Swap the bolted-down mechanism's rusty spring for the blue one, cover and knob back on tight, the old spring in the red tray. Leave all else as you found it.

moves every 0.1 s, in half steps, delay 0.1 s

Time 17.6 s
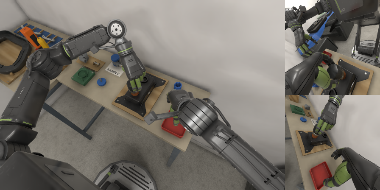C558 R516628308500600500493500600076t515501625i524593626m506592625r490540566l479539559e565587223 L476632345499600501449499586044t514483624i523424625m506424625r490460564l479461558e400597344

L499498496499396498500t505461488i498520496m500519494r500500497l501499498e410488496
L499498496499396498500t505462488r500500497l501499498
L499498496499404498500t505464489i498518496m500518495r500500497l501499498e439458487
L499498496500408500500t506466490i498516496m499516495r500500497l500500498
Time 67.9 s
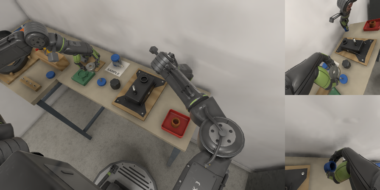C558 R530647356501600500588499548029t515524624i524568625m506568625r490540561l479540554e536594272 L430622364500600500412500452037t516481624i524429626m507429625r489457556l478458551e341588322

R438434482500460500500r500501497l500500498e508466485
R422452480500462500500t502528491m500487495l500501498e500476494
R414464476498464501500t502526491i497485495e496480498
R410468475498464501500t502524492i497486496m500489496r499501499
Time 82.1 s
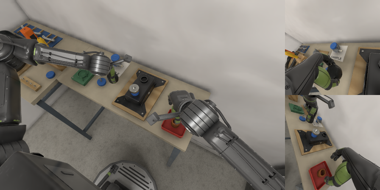C558 R517630308500600501493499600062t515508624i524585626m507585625r490540566l479539559e566591223 L449641365501600500537500407043t515483625i525425625m506424625r490460562l479460556e383576339

L532446476498438501500t501475494i498514497m500514496l500500498e582470491
L536458472498436501500t501479496i498511498m500512497r500499497l500500498e591462480
L542466466500436500500t501482496i498510498m500511497r500499497l500499498e599454468
L547470462501434502500t501484497i498509498m500510497l500499498e598458461
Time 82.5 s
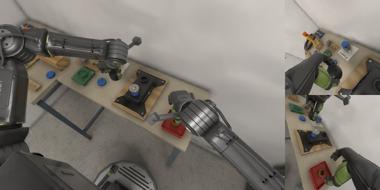C558 R518630308500600500493500600062t515508624i524585626m507585625r490540566l479539559e566591223 L456631359500600500575500434044t515484625i525425625m506424626r490459559l479460553e399568336

L547472463500434500500t501485498i498508499m500509498r500499498l500499498e592476463
L548476461500436500500t501480496i498510498m500511497r500499499e583498471
L548484461500436500500t502473494i498512498m500513496l500499499e577516479
L548494461500438500500t502471493i499513497m500514496r500498499e571524481
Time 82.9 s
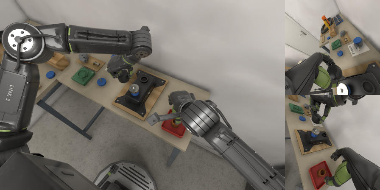C558 R518630308500600501493499600062t515508624i524585626m507585625r490540566l479539559e566591223 L469625350500600500599500483044t515484624i524426625m506425626r490458556l478459551e423563327

L542502466502448499500t502471493i499514497e560522481
L532508473500458500500e553506470
L518504482499476498500t502472494e536492472
L506498492500490497500t502473494i498513498e517492483
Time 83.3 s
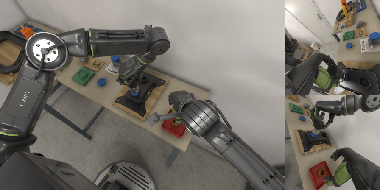C558 R518630308500600500493500600062t515508624i524585626m507585625r490540566l479539559e566591223 L476627345499600500599501513044t515484624i525426625m506425626r490457556l478458551e433565323

Le506498495
L497500500t502475495i498512498m500513497
L497498500t502477495i498511498m500512497
Lt502478496m500511497
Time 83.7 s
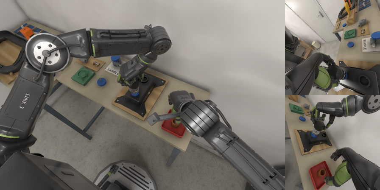C558 R518630308500600501493499600062t515508624i524585626m507585625r490540566l479539559e566591223 L477627344500600500599500515044t515484624i525426626m506425626r490457556l478458551e435564321

Lt502479496i498510498
hold
hold
hold
hold
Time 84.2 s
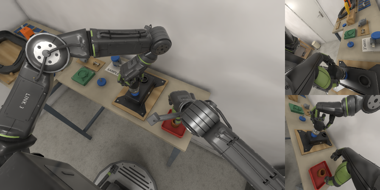C558 R518630308500600501493499600062t515508624i524585626m507585625r490540566l479539559e566591223 L477627344500600500599500515044t516484624i524426626m506425626r490457556l478458551e435564321

L494498500
hold
Lt501478496
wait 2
L494500500
L493502501
